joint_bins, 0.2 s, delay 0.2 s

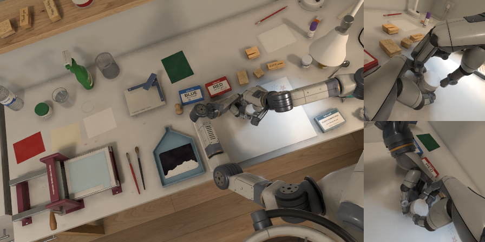R joints 79 5 -90 91 45 -74 67, 453 125 60, 1 0 -100, 91 41 1, 34, tips 19 20 125, 23 69 125, 4 67 124, -10 40 60, -21 40 54. L joints 36 28 -15 59 96 -89 -19, 454 128 25, -52 -66 -55, -79 62 0, 35, tips 18 -21 124, 23 -71 125, 7 -72 125, -10 -43 56, -22 -42 50. Torso joints 468. Camera 19 380 1171, 39 1 -92, -30 -94 -14

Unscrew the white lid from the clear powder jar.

128 131 132 108 184 148 29 50 128 128 128 128 128 128 128 128 128 128 128 128 128 128 128 128 128 128 128 128 128 128 53 128 128 128 128 128 128 128 128 128 128 128 128 128 128 128 127
